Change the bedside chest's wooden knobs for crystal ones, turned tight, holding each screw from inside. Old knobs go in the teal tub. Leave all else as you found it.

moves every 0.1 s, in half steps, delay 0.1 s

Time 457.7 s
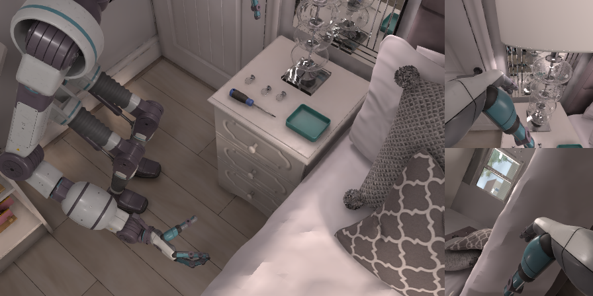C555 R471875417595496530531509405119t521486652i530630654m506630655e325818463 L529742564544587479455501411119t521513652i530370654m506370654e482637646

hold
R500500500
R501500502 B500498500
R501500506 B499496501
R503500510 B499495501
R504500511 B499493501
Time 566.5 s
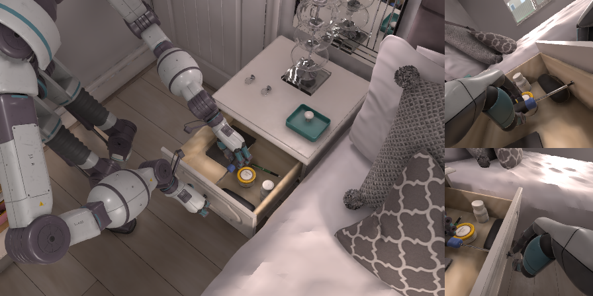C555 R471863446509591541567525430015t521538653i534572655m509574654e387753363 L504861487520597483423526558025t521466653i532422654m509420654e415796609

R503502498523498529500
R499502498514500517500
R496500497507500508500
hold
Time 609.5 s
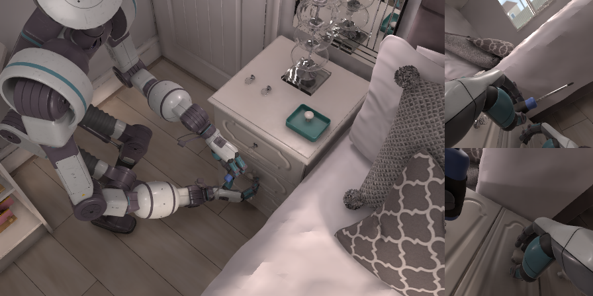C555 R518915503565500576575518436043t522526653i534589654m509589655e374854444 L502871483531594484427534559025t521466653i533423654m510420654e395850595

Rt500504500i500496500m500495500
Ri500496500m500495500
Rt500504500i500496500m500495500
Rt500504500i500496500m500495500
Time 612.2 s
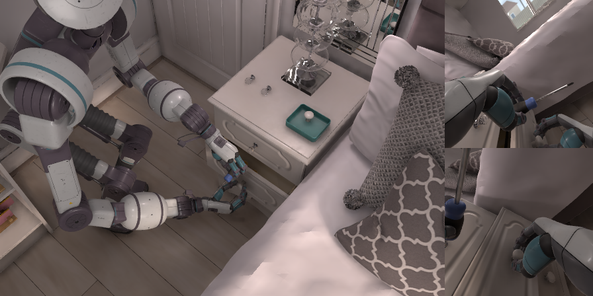C555 R504915487565500576575518436022t522537653i535579654m510578655e361851430 L502871483531594484427534559025t521466653i533423654m510420654e395850595

R449500437
R448498435
R447498433
R447498433
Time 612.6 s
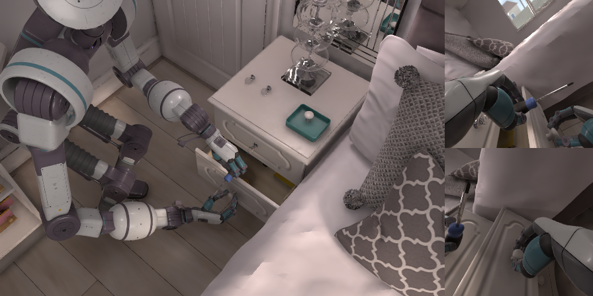C555 R494915475565500576575518436022t523537653i535579654m510578655e353847420 L502871483531594484427534559025t521466653i533423654m510420654e395850595

R448498435
R450498439
R454498441
R456498445
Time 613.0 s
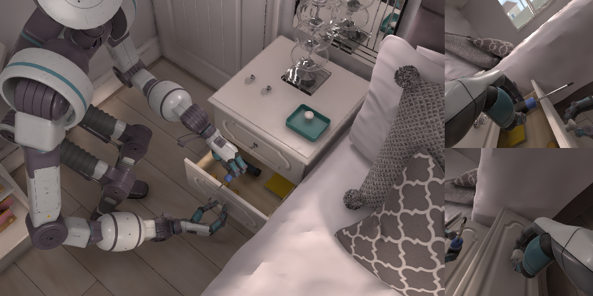C555 R484915463565500576575518436022t522537653i535579654m510578655e347842411 L502871483531594484427534559025t521466653i533423654m510420654e395850595

R460498449
R465498453
R469498460
R473498464
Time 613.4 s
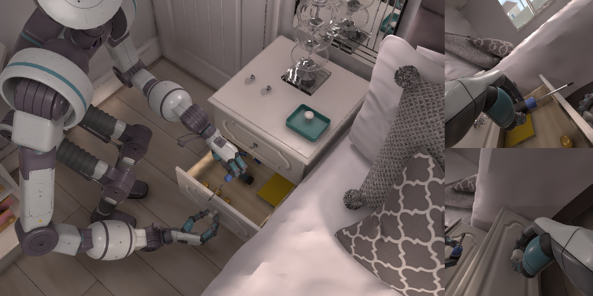C555 R476915454565500576575518436022t522536653i535579654m510578655e343838404 L502871483531594484427534559025t521466653i533423654m510420654e395850595

R476498470
R481498474
R486498478
R488498482
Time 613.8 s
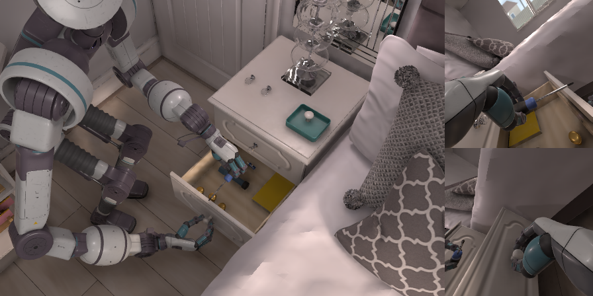C555 R472915449565500576575518436022t522536653i535579654m510578655e341835401 L502871483531594484427534559025t521466653i533423654m510420654e395850595

R489498483
R490498487
R494498490
hold
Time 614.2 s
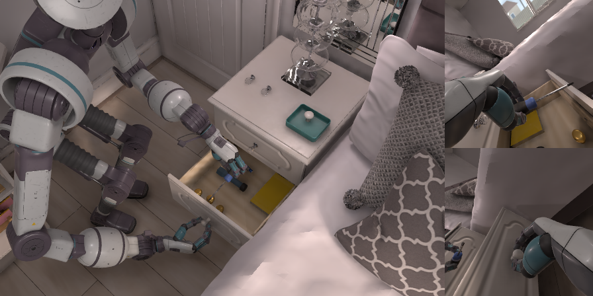C555 R471915448565500576575518436022t522537653i535579654m510578655e340835400 L502871483531594484427534559025t521466653i533423654m510420654e395850595

hold
hold
hold
hold
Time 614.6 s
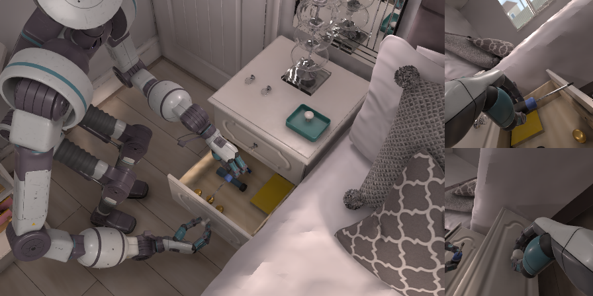C555 R471915447565500576575518436022t522537653i535579654m510578655e340835400 L502871483531594484427534559025t521466653i533423654m510420654e395850595

L510516522508496502500
L518536540515494506500
L514564533514494508500
L505586513509496511500
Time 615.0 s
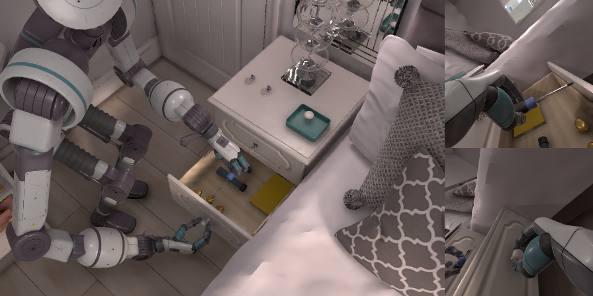C555 R471915447565500576575518436022t522537653i535579654m510578655e340835400 L504879489528596492424527559025t521466653i533423654m510420654e396850596

L499598503504498511500
L501598502500500512500
L501594502495502512500
L504586503493504513500
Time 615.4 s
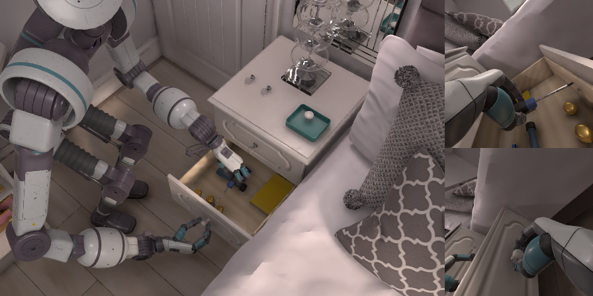C555 R471915447565500576575518436022t522537653i535579654m510578655e340835400 L504903489518598492422519559025t521466653i533423654m510420654e396851594

L504570503492502511500
L505552502492502507500
L502528499
L500508500498500501500i498517494m498515495
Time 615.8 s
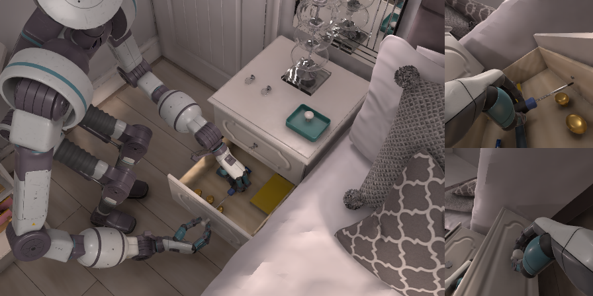C555 R471915447565500576575518436022t522536653i535579654m510578655e340835400 L505912490514598488422518560025t521466653i533423654m510420654e400850595

hold
L500498500
Ri497483494
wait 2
L501500497
hold
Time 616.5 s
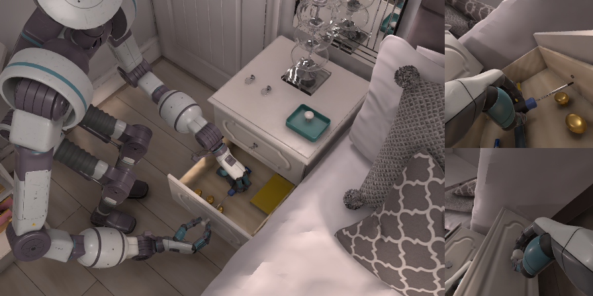C555 R471915447565500576575518436022t522536653i535579654m510578655e340835400 L504912489514598488422518560025t521466653i534422654m509419654e400850595

hold
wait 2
L497498499
L495498496
hold
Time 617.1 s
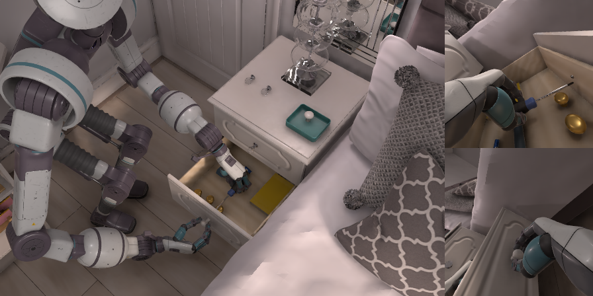C555 R471915447565500576575518436022t522536653i535579654m510578655e340835400 L504912489514598488422518560025t521466653i534422654m509419654e399851595

L497500495
L495500496
L495500496
L496498497
